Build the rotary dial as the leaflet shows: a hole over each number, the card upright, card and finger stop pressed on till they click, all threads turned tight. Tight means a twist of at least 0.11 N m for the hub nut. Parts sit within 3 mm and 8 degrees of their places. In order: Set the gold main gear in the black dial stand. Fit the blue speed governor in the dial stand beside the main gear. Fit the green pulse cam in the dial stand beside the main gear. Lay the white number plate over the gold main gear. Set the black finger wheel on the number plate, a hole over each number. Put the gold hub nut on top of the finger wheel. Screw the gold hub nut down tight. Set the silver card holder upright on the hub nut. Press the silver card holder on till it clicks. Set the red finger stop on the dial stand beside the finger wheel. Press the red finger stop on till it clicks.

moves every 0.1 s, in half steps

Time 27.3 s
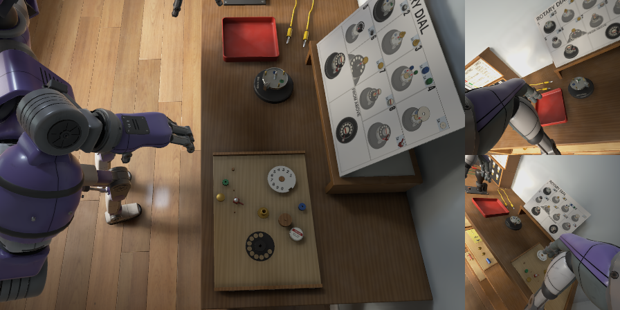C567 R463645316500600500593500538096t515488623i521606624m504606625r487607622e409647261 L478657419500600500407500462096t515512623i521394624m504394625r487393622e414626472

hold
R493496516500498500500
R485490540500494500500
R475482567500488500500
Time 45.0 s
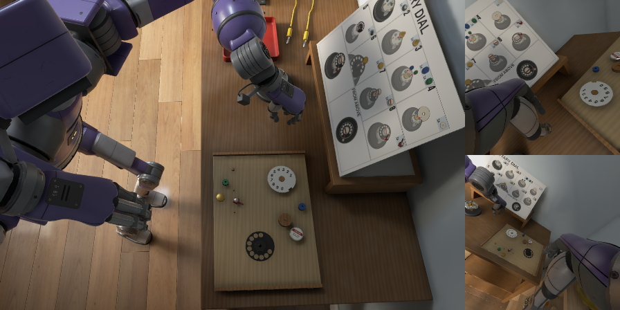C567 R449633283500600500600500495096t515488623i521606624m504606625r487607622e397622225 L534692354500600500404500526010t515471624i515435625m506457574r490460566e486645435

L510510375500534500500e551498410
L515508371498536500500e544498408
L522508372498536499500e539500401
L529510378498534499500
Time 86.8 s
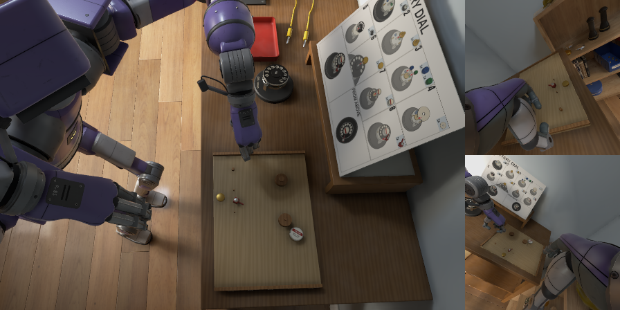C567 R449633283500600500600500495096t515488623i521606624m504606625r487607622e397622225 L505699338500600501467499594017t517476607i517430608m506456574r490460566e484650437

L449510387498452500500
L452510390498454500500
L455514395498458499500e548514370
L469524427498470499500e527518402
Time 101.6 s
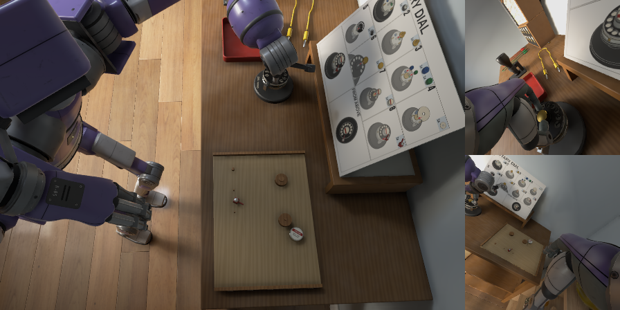C567 R449633283500600500600500495096t515488623i521606624m504606625r487607622e397622225 L533701402500600500491500400012t518472606i517434608m506456574r490459566e486638433

L499498496500398500500e531476439
L500498498500424500500
L502498500500466500500
L500500500
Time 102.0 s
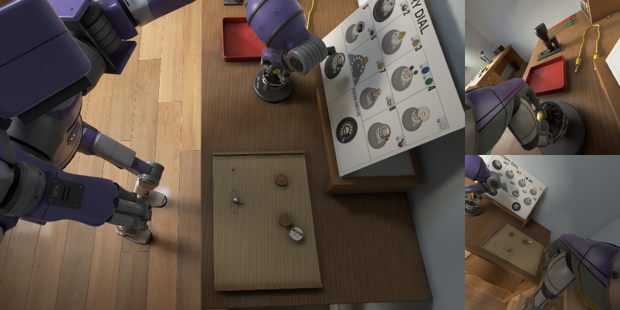C567 R449633283500600500600500495096t515488623i521606624m504606625r487607622e397622225 L533701402500600500552500415012t518472606i517434608m506456574r490459566e491635424

hold
Lt500499500i500501500
Lt500495500i501505500
hold
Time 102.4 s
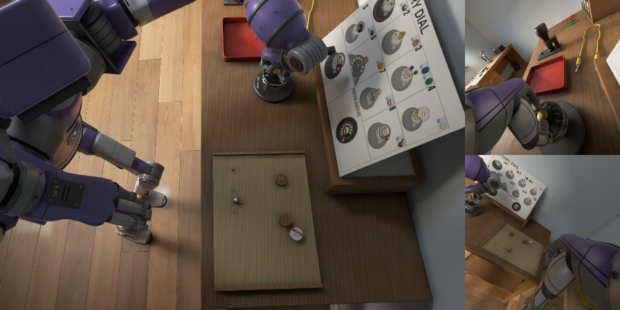C567 R449633283500600500600500495096t515488623i521606624m504606625r487607622e397622225 L533701402500600500552500415009t518470607i518437608m506456574r490459566e491635425

Li501505500
Lt500499499i500502499
Lt501495497i501506496m500500498r500500498
Lt501490495i502510494m500500497r500500497
L500502502500528500500i502510494m500500497
L500502502500570500500t501488495i502512495m500500497r500500497e485486524
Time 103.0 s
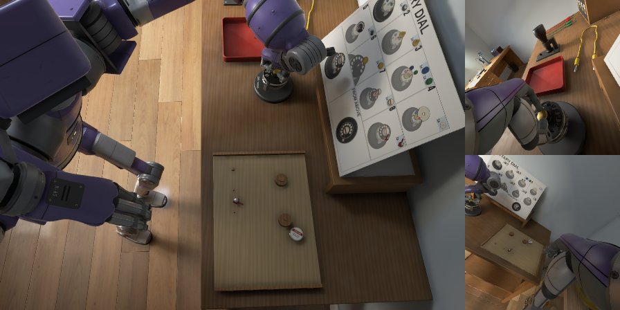C567 R449633283500600500600500495096t515488623i521606624m504606625r487607622e397622225 L533701402500600500545500411007t518469606i518438607m506456571r490459563e490635426

L501502504500596500500m500500497r500500497
L501502504500602500500m500500497e467488551
L501502504500602500500m500500497r500499497
L502504501500604500500
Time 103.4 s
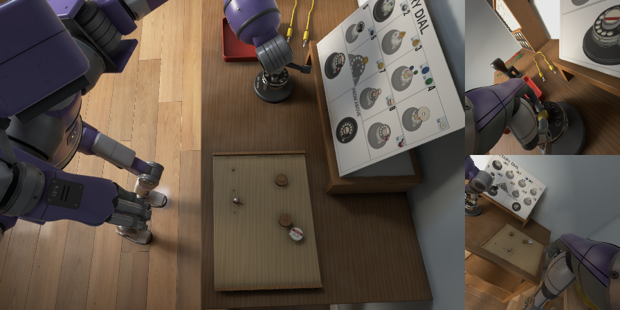C567 R449633283500600500600500495096t515488623i521606624m504606625r487607622e397622225 L533701402500600500471500404007t518469607i518438608m507456568r490459560e483632436

L502504501500602500500m500500497r500499497e441530575
L502504501500602500500e434550577
L504504501500604500500m500500497r500499498
L504504501500604500500
